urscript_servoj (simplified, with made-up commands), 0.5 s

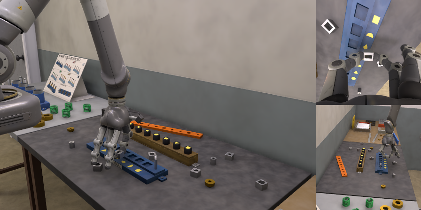R joints 3 34 -16 135 30 18 110, 407 -110 914, -1 0 -100, -96 -27 1, 22, tips 0 -24 175, 30 98 175, 0 21 178, -30 97 176. Torso joints 879. Camera -182 -915 1382, 67 69 -29, 71 -70 0
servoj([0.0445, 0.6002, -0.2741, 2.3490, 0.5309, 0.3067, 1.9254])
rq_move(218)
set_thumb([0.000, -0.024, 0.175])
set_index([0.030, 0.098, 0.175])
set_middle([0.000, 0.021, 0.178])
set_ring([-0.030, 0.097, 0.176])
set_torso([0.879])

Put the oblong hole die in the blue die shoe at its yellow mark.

servoj([-0.2795, 0.6527, -0.4121, 2.2368, 0.6019, 0.4555, 2.3217])
rq_move(243)
set_thumb([0.000, -0.012, 0.171])
set_index([0.030, 0.097, 0.176])
set_middle([0.000, 0.003, 0.170])
set_ring([-0.030, 0.096, 0.176])
